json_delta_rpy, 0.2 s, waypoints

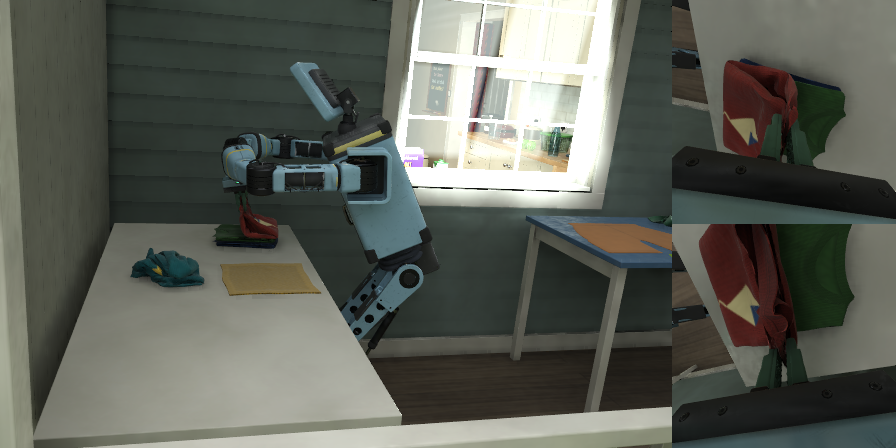R 492 -136 948, -19 9 -98, 98 10 -18, 8. L 480 13 947, -17 -10 -98, 98 9 -17, 8. Base. Camera 232 2299 1514, -5 -97 -26, -100 3 8

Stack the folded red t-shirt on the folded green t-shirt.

{"right": {"position": {"x": 16.6, "y": 1.7, "z": -18.3}, "rotation": {"roll": -0.6, "pitch": 4.6, "yaw": 0.2}, "grip": 0.04}, "left": {"position": {"x": 15.5, "y": 1.8, "z": -18.3}, "rotation": {"roll": -0.6, "pitch": 4.5, "yaw": 0.0}, "grip": 0.04}, "base": {"forward": 0.0, "left": 0.1, "turn_left": 0.0}}
